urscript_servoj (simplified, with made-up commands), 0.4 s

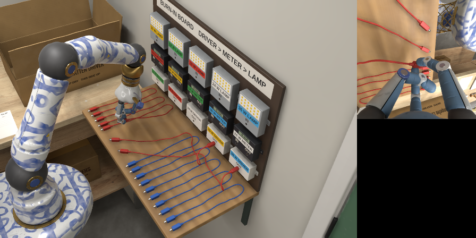R joints -7 23 16 101 -3 71 -123, 425 141 77, -24 -5 -97, -81 55 17, 18, tips 0 28 100, 11 2 144, -12 3 143. Torso joints 527. Base. Camera 25 -831 1053, 40 61 -68, 85 -53 2
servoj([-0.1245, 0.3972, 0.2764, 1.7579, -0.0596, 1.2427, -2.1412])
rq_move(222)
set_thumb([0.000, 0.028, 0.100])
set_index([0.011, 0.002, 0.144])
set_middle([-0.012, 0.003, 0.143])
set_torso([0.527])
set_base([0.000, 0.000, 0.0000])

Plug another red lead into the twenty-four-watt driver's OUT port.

servoj([-0.1599, 0.2806, 0.1218, 1.8303, -0.0700, 1.0564, -1.4962])
rq_move(249)
set_index([-0.005, 0.002, 0.136])
set_middle([0.002, 0.000, 0.136])
set_base([0.000, 0.000, 0.0001])
